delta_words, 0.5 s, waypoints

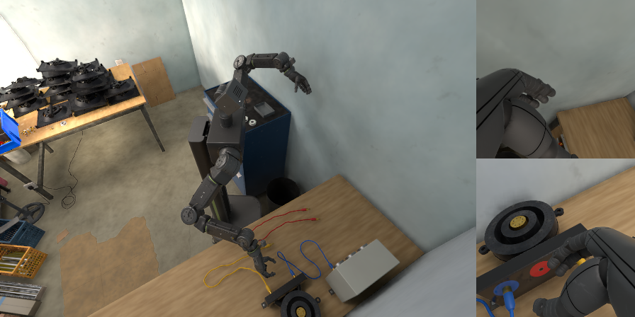R 71 1156 278, 77 64 -1, -23 26 -94, 35, tips 13 15 105, 20 63 105, 5 63 106, -8 34 55, -18 32 50. L 292 736 1059, 12 54 -83, -86 -35 -36, 81, tips 13 10 103, 18 -89 104, 3 -89 105, -11 -90 102, -24 -88 86. Base. Camera 1296, -6 77 64, 100 8 0

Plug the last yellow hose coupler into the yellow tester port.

R left 23 down 33 away 107 tipnear 11 ccw 25 tipleft 20 open 1t500500500i500500500r500500500l500500499 L right 0 B500500500
